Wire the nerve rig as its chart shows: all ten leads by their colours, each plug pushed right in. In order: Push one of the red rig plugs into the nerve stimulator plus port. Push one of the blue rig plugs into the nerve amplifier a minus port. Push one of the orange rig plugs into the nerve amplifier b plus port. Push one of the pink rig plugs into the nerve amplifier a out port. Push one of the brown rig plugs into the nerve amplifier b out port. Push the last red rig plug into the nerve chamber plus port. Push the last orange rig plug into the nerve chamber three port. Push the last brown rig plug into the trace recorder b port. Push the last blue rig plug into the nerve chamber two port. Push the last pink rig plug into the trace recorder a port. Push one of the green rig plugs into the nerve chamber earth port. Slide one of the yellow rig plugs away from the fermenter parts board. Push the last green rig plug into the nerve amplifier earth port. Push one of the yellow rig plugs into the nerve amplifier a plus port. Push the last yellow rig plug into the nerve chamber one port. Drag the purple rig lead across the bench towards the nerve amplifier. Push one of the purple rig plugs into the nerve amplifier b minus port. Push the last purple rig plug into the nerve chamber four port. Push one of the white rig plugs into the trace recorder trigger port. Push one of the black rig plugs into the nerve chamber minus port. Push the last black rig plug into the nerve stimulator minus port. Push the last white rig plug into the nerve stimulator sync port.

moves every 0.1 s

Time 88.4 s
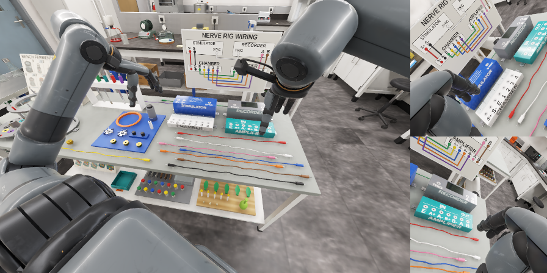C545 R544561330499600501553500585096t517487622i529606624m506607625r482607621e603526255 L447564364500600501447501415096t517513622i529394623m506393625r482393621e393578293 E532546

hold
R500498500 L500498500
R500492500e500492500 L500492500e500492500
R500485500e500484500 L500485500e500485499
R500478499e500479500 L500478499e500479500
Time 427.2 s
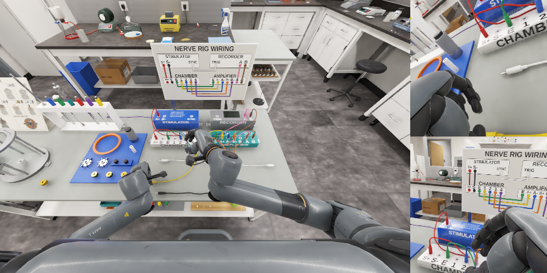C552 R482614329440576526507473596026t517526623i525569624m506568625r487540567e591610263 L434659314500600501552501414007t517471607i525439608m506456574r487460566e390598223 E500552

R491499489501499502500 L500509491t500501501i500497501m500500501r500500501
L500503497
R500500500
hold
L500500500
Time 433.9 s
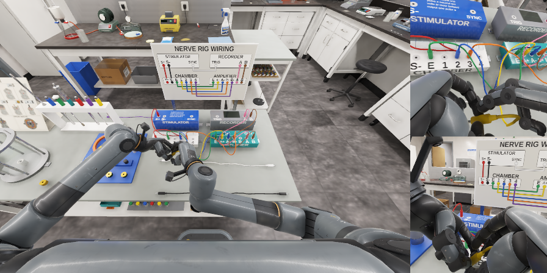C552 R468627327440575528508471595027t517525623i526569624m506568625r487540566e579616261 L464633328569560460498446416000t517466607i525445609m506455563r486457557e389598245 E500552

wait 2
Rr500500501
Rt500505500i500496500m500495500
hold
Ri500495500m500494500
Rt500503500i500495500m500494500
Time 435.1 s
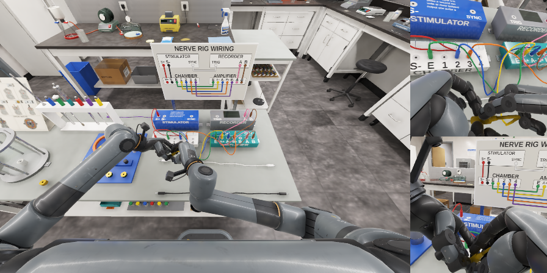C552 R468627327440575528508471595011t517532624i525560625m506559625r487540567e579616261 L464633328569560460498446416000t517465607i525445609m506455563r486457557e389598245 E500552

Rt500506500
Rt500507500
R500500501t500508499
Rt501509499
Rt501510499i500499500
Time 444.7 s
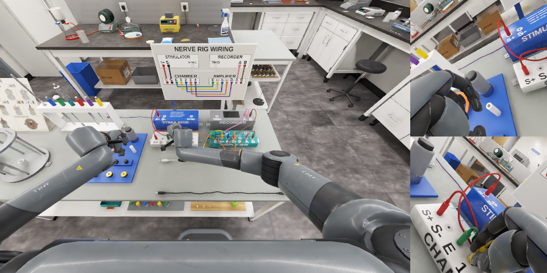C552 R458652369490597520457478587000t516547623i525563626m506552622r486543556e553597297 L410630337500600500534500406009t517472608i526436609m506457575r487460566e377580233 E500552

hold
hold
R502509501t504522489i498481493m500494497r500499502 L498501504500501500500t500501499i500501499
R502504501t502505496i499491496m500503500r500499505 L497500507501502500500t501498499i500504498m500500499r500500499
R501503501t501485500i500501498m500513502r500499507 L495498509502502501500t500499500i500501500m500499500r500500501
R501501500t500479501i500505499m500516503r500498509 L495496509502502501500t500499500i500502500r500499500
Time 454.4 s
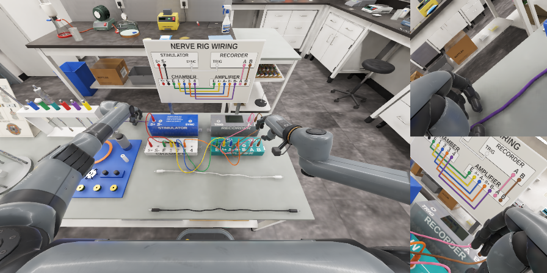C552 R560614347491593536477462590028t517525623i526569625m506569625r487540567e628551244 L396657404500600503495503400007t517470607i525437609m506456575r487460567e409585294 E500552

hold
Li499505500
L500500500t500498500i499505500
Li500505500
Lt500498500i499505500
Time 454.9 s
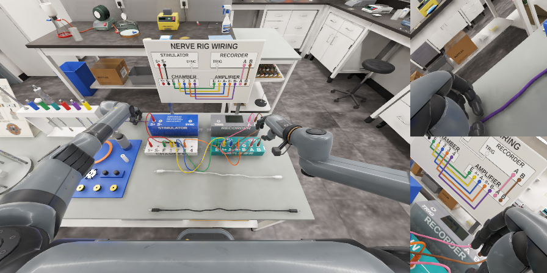C552 R560614347491593536477462590028t517525623i526569625m506569625r487540567e628551244 L396657404500600503495503400000t517466607i525444609m506456575r487460567e409585293 E500552

L500501500t500497500i500505500
L500502500t500496500
L500503500i500504500
Lt500497500i500504499
Lt500496501i500504499
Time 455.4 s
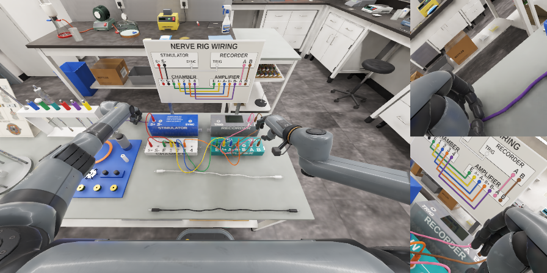C552 R560614347491593537477462590028t517525623i526569625m506569625r487540567e627551244 L396657404500600504495504400000t517463607i524450609m506456575r487460567e410585294 E500552

Lt500501500i500501500
Lt501497499i500504498m500500499r500500499
Lt501493497i499508495m500500497r500500497
L500503499t501490495i499510493
L500502499m500500497r500500497
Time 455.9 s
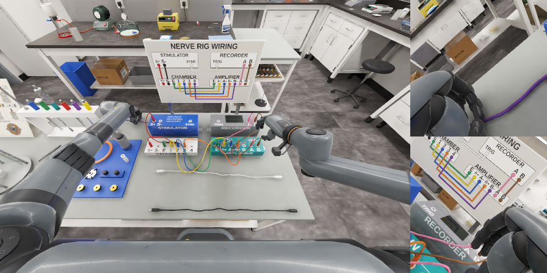C552 R560614347491593536477462590028t517525623i526569625m506569625r487540567e627551244 L396657404500600504495504400000t517462607i524450609m506456573r487460564e409585294 E500552

Lm500500497r500500497
Lm500500497r500500497
Lm500500497r500500497
Lm500500497r500500497
Lm500500497
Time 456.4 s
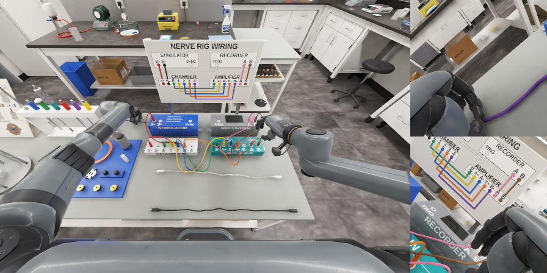C552 R560614347491593536477462590028t517525623i526569625m506569625r487540567e628551244 L396657404500600503495503400000t517462607i524450609m506456568r487460559e409585294 E500552

L500494500500499500500m500500497r500499498
L500478500500497500500m500500497
L499463501500495499500r500499499
L500458501501495499500m500499498r500499499
L501458501502496500500r500499499
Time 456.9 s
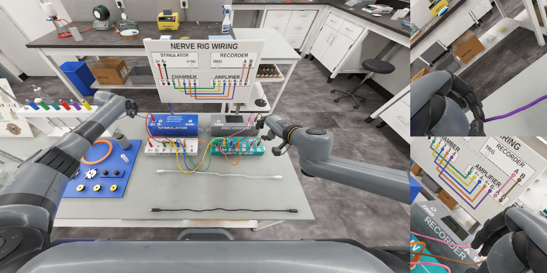C552 R560614347491593536477463590028t517525623i526569625m506569625r487540567e628551244 L396644404500600504501504400000t517462607i524450609m506455564r487458557e403583290 E500552

L501459500502497500500r500499499
L501458501504498500500
L501458501505500500500
L501459500506501500500
L502459500506501499500
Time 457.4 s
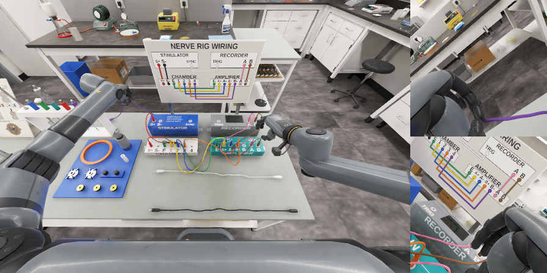C552 R560614347491593536477463590028t517525623i526569625m506569625r487540567e628551244 L397619405499599514504514401000t517462607i524450609m506455563r486457556e395579285 E500552

L503459500507501499500e487488493
L503458501507502500500
L502459501507502500500
L502459500507503500500
L502460500507503500500
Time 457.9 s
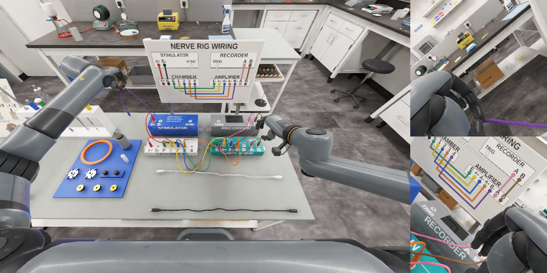C552 R560614347491593536477463590028t517525623i526569625m506569625r487540567e628551244 L398596405500596527500527404000t517462607i524450609m506455563r486457556e389574281 E500552

L502459500507503499500
L503459500507503499500
L503458500508503500500
L503458500508504499500
L503459500507504499500
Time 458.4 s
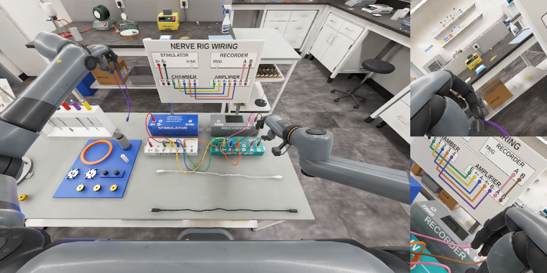C552 R560614347491593536477463590028t517525623i526569625m506569625r487540567e628551244 L400573406504592540494540409000t517462607i524450609m506455563r486457556e386568280 E500552

L503459500507504499500
L503459500507504499500
L503459500507504499500
L503459500507504499500
L503459500507504499500e499486503
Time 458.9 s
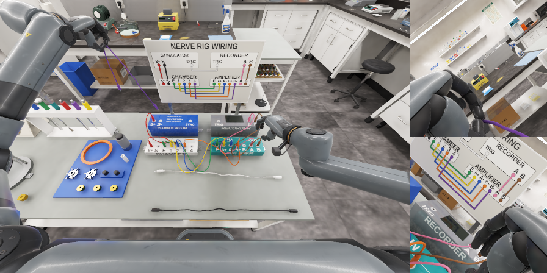C552 R560614347491593536477463590028t517525623i526569625m506569625r487540567e628551244 L402551406508586551488552415000t517462607i524450609m506455563r486457556e385563281 E500552

L502459500507504499500
L502466500506504500500
L502483500503502500500
hold
hold
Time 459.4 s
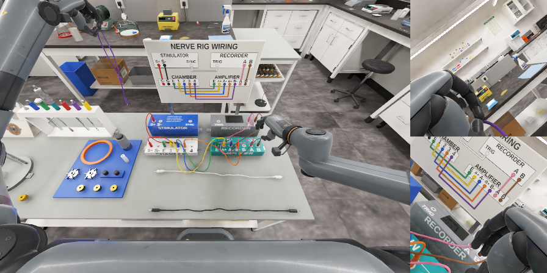C552 R560614347491593536477463590028t517525623i526569625m506569625r487540567e628551244 L403540406511582556485557419000t517462607i524450609m506455563r486457556e386559282 E500552

hold
hold
hold
hold
hold
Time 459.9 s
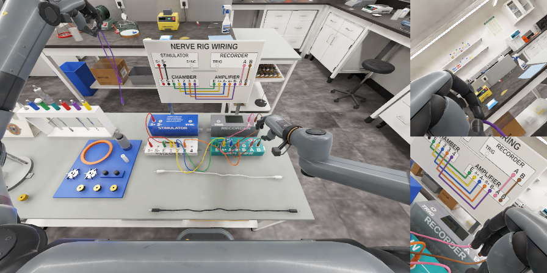C552 R560614347491593536477463590028t517525623i526569625m506569625r487540567e628551244 L403540406511582556485557419000t517462607i524450609m506455563r486457556e386559282 E500552

hold
hold
hold
hold
R500499500 L500499499
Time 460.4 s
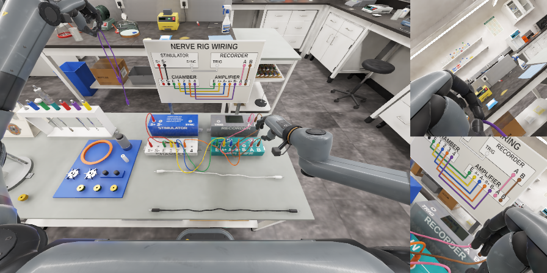C552 R560614347491593536477463590028t517525623i526569625m506569625r487540567e628551244 L403540406511582556485557419000t517462607i524450609m506455563r486457556e386559282 E500552

R500494500e500495500 L500494499e499494499
R500487500e500487500 L500486500e500487499
R500481499e500481500 L500480500e500480500
R500481499e500480500 L500480499e500480499
R500486499e500486500 L500485499e500486499
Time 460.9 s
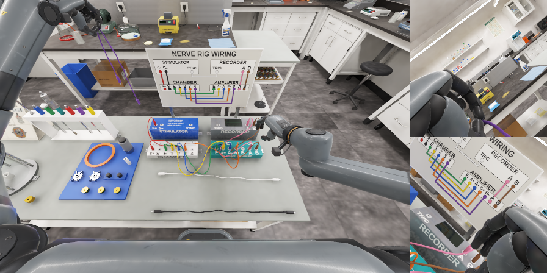C552 R560614347491593536477462590028t517525623i526569625m506569625r487540567e628552244 L403540406511582556485557419000t517462607i524450609m506455563r486457556e385560282 E500552

R500493500 Le500494500
hold
hold
hold
hold
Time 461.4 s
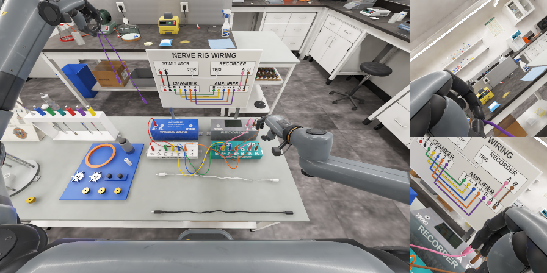C552 R560614347491593536477463590028t517525623i526569625m506569625r487540567e628551244 L403540406511582556485557419000t517462607i524450609m506455563r486457556e385559282 E500552

hold
hold
B495500500
B482500500
B467500500
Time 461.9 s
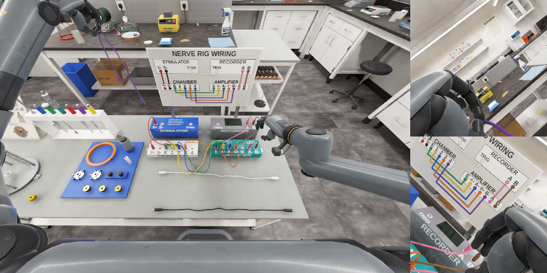C552 R560614346491593536477463590028t517525623i526569625m506569625r487540567e628551243 L403541406511583555485556419000t517462607i524450609m506455563r486457556e385558281 E500552

B459500500
B462500500
L500497496501500500500 B473500500
hold
hold
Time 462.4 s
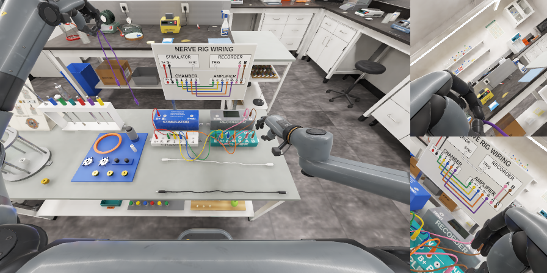C552 R560613347491592537477462590028t517525623i526569625m506569625r487540567e628551246 L403539406511581557485558420000t517462607i524450609m506455563r486457556e385559284 E500552

hold
L500501502
hold
hold
hold
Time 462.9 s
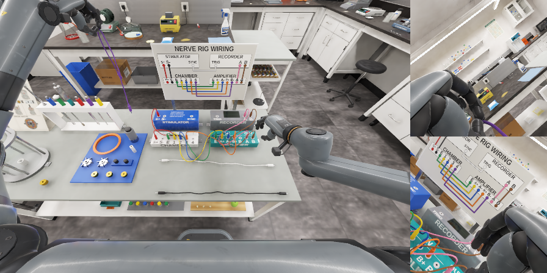C552 R560613347491593537477462590028t517525623i526569625m506569625r487540567e628551245 L403539406511582557485558420000t517462607i524450609m506455563r486457556e385559283 E500552

hold
hold
R500500500
hold
hold
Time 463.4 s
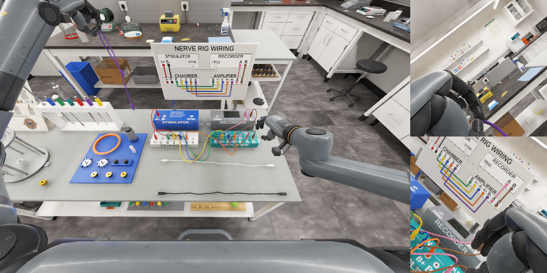C552 R560614347491593536477462590028t517525623i526569625m506569625r487540567e628551244 L403540406511582556485557420000t517462607i524450609m506455563r486457556e385559282 E500552

hold
hold
hold
hold
hold
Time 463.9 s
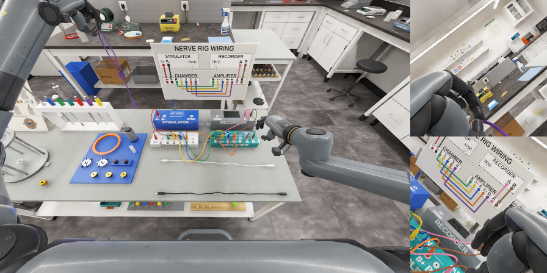C552 R560614347491593536477463590028t517525623i526569625m506569625r487540567e628551244 L403540406511582556485557419000t517462607i524450609m506455563r486457556e385559282 E500552

hold
hold
hold
hold
hold
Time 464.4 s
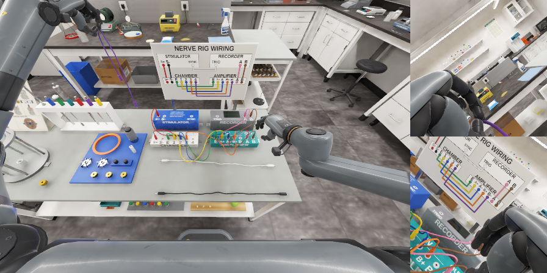C552 R560614347491593536477463590028t517525623i526569625m506569625r487540567e628551244 L403540406511582556485557419000t517462607i524450609m506455563r486457556e385559282 E500552

hold
hold
hold
hold
hold
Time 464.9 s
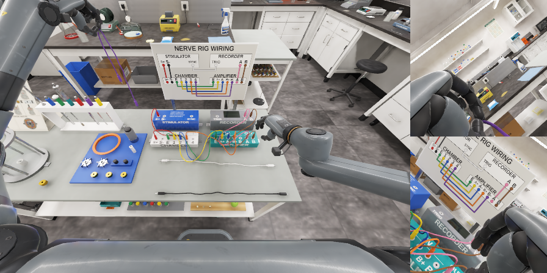C552 R560614347491593536477463590028t517525623i526569625m506569625r487540567e628551244 L403540406511582556485557419000t517462607i524450609m506455563r486457556e385559282 E500552

hold
hold
hold
hold
hold
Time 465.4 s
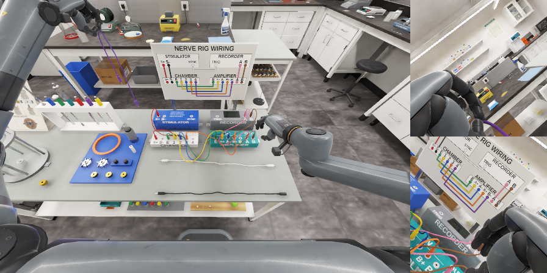C552 R560614347491593536477463590028t517525623i526569625m506569625r487540567e628551244 L403540406511582556485557419000t517462607i524450609m506455563r486457556e385559282 E500552

hold
hold
hold
hold
L503500485501506499500
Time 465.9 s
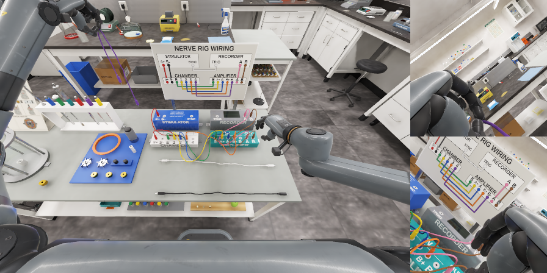C552 R560614347491593536477463590028t517525623i526569625m506569625r487540567e628551244 L403540406511582556485558420000t517462607i524450609m506455563r486457556e385559282 E500552

L507501470502513499500
L508500462503516498500
L508499461503516498500
L509500463502516498500
L510501465502516498500
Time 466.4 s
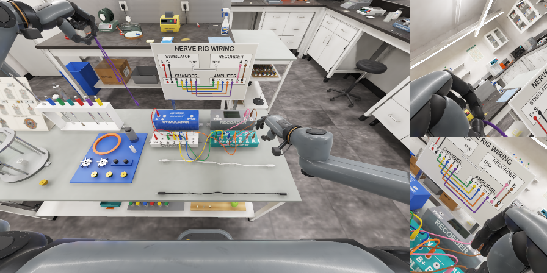C552 R560614347491593536477462590028t517525623i526569625m506569625r487540567e628551244 L408540386529578555465562430000t517462607i524450609m506455563r486457556e378562268 E500552

L510500465502516498500
L509500464502516498500
L509501463502516498500
L509503462502517498500
L508505462502517497500
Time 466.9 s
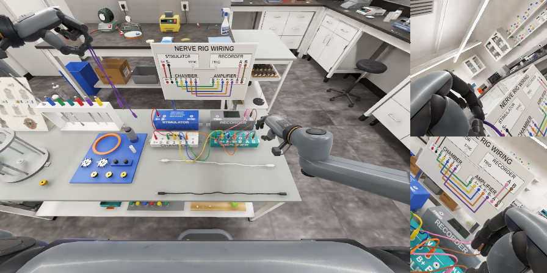C552 R560614347491593536477462590028t517525623i526569625m506569625r487540567e628551244 L414541367546574548449567446000t517462607i524450609m506455563r486457556e377571260 E500552

L508506463502516497500
L508508462502516497500
L508509461501516497500
L507510461501517496500
L507510461501517496500e506518489
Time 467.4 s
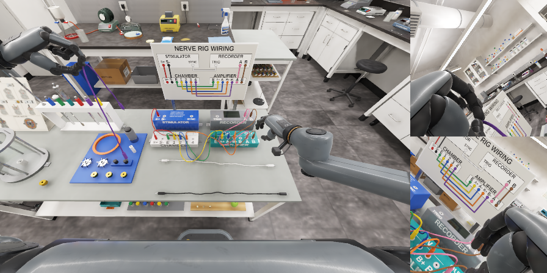C552 R560614347491593536477463590028t517525623i526569625m506569625r487540567e628551244 L418546346563569536440572465000t517462607i524451609m506455563r486457556e380583254 E500552

L508512461501516496500
L509514461501516497500
L512519463501515498500
L514525467501513499500
L516531474500510500500
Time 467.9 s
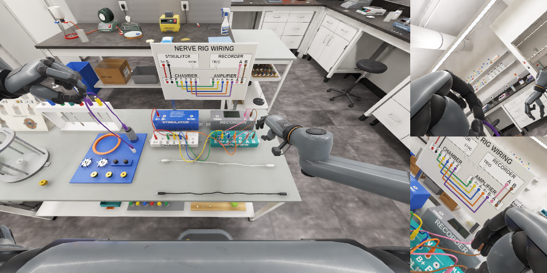C552 R560614347491593536477463590028t517525623i526569625m506569625r487540567e628551244 L425556326572566521436575482000t517462607i524451609m506455563r486457556e385594246 E500552

L518536481499506501500e510516479
L520538487499503502500t502490495
L521539492499501503500
L522538495499500504500
L524537497498499505500
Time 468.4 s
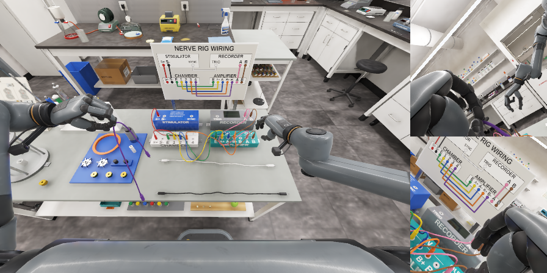C552 R560614347491593536477463590028t517525623i526569625m506569625r487540567e628551244 L435575321570569517433572483000t517462607i524451609m506455563r486457556e391602236 E500552

L527536499498497506500
L528534501498496506500e504503484
L530532502498495507500
L531531504498494507500
L532531505498494507500
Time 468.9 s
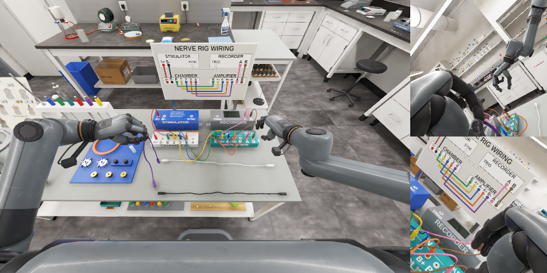C552 R560614347491593536477462590028t517525623i526569625m506569625r487540567e628551244 L452596323559579519426562474000t517462607i524451609m506455563r486457556e394604229 E500552

L532531505498494507500
L532530504498494508500
L532530504497493508500
L532531506497493508500
L532531508496493508500
